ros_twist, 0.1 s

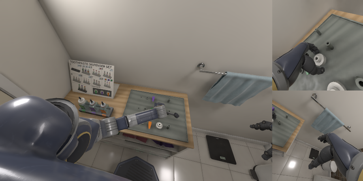R 411 -361 335, 0 0 -100, 100 9 0, 96, tips 15 -12 123, 21 106 124, 4 106 125, -13 107 122, -28 104 102. L 531 32 28, 0 0 -100, -99 -14 0, 64, tips 15 -7 124, 24 -86 125, 6 -86 125, -10 -40 66, -21 -39 59. Base. Head 26 50. Camera 103 33 770, 57 28 -77, 44 -90 0

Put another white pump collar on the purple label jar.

right_twist: {linear: {x: 0.000, y: 0.000, z: 0.000}, angular: {x: 0.00, y: 0.00, z: 0.00}}
right_gripper: {position: 0.096}
right_thumb: {thumb_x: 0.000, thumb_y: 0.000, thumb_z: 0.000}
right_index: {index_x: 0.000, index_y: 0.000, index_z: 0.000}
right_middle: {middle_x: 0.000, middle_y: 0.000, middle_z: 0.000}
right_ring: {ring_x: 0.000, ring_y: 0.000, ring_z: 0.000}
right_little: {little_x: 0.000, little_y: 0.000, little_z: 0.000}
left_twist: {linear: {x: 0.000, y: 0.000, z: 0.000}, angular: {x: 0.00, y: 0.00, z: 0.00}}
left_gripper: {position: 0.058}
left_thumb: {thumb_x: 0.002, thumb_y: -0.050, thumb_z: 0.000}
left_index: {index_x: 0.000, index_y: 0.042, index_z: 0.000}
left_middle: {middle_x: 0.002, middle_y: 0.035, middle_z: 0.000}
left_ring: {ring_x: 0.000, ring_y: 0.000, ring_z: 0.000}
left_little: {little_x: 0.000, little_y: 0.000, little_z: 0.000}
cmd_vel: {linear: {x: 0.000, y: 0.000}, angular: {z: 0.00}}
head: {pan: 0.00, tilt: 0.00}
